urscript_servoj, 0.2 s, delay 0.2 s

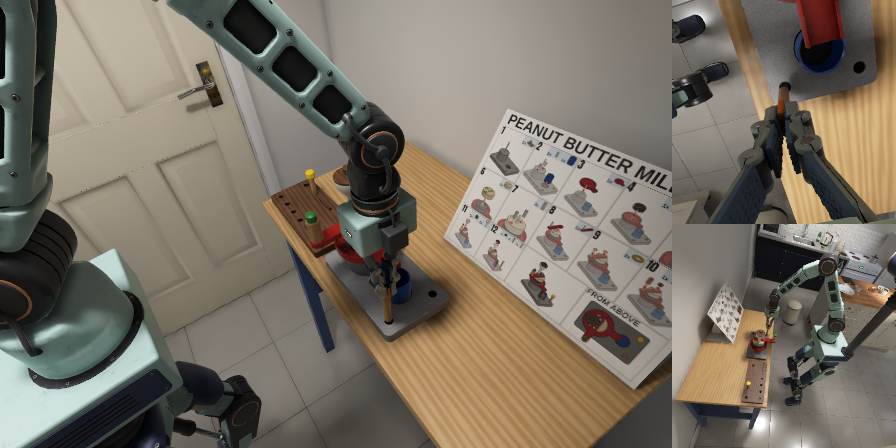R joints 23 29 3 117 -2 34 -102, 428 -153 134, 0 0 -100, 99 -13 0, 5. Torso joints 410. Base. Camera 190 -466 640, 36 65 -67, 79 -59 -16
servoj([0.4012, 0.4986, 0.0438, 2.0482, -0.0435, 0.5982, -1.7721])
rq_move(246)
set_torso([0.410])
set_base([0.000, 0.000, 0.0000])

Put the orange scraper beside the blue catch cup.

servoj([0.3978, 0.5087, 0.0442, 2.0449, -0.0452, 0.5877, -1.7666])
rq_move(255)
